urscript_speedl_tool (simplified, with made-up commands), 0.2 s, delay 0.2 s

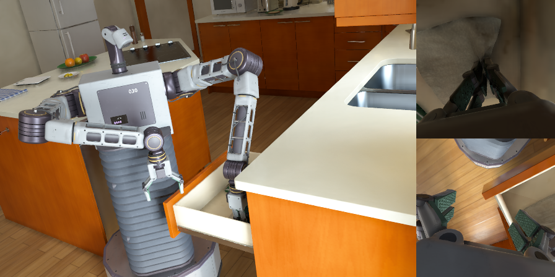R -279 784 1357, 0 100 0, 98 0 19, 112. L -3 933 1321, 0 100 0, -50 0 -87, 7. Camera 1546, -6 39 92, 99 14 0

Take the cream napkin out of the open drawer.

right: speedl(in_tool([0.000, -0.001, 0.000, 0.00, 0.00, 0.00]), a=5)
right: rq_move(0)
left: speedl(in_tool([-0.001, -0.001, -0.011, -0.01, 0.00, 0.00]), a=5)
left: rq_move(237)
